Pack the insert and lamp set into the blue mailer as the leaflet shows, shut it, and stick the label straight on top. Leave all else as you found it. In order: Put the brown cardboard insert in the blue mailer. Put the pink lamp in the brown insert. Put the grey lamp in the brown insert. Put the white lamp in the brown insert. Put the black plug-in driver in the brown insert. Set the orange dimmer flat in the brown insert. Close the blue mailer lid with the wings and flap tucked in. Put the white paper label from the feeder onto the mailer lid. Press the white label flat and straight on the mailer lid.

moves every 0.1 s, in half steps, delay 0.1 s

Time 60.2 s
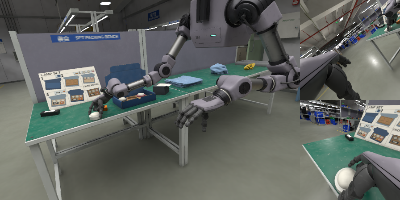C519 R407599473476587458417504555057t515497625i525595626m505543574r489540566l473537560e517543500 L532577379461591489589541518096t515512623i526395624m505394625r484394622l460398603e648548418

Rt500502499i500497500
Rt500503499i500494500l500500499
Rt500505500
Rt500506500i500495500
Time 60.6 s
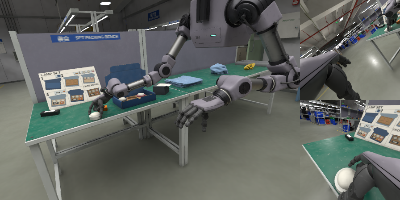C519 R407599473476587458417504555053t515499624i525592626m505543575r489540566l473538560e517543500 L532577379461591489589541518096t515512623i526395624m505394625r484394622l460398603e648548418

Rt500506500i500494500
Rt500506500i500494500
Rt500502500i500499500
Rt500507500i499494500m500500499r500500499
Rt500512500i499488500m500500497r500500497l500500498
Rt501516500i499484499
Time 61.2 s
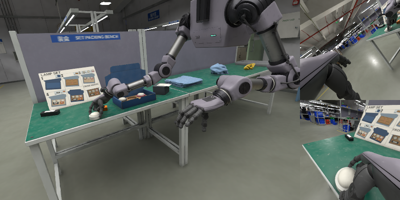C519 R407599473476587458417504555045t515505624i524587625m505543574r489540566l473538559e517543500 L532577379461591489589541518096t515512623i526395624m505394625r484394622l460398603e648548418

Rm500500497r500500497l500500497
R500498500t502516500i499484499m500500497r500500497
R500480500m500500497r500500497l500500498
R501462502500502500500m500500497r500500497l500500498
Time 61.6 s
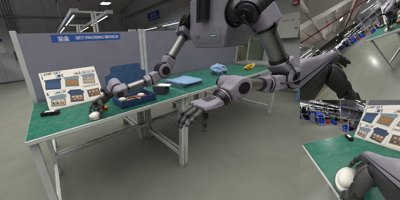C519 R407598473476587457417504555044t514506624i524586625m505543569r489540561l473538556e517543500 L532577379461591489589541518096t515512623i526395624m505394625r484394622l460398603e648548418

R512452507495508503500
R531450519489518505500m500500497r500501497l500501498
R551450538486528504500
R564452556484538503500m500500497r500501498l500501498
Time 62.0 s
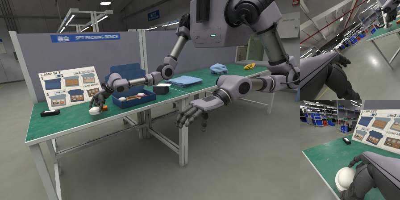C519 R411588476470585456422505563044t514506624i524586625m505543566r488541558l473538553e526549501 L532577379461591489589541518096t515512623i526395624m505394625r484394622l460398603e648548418

R565456573485542500500
R565466582488544497500m500501498r500501499l500501498
R562474586491546495500
R562482586493546494500
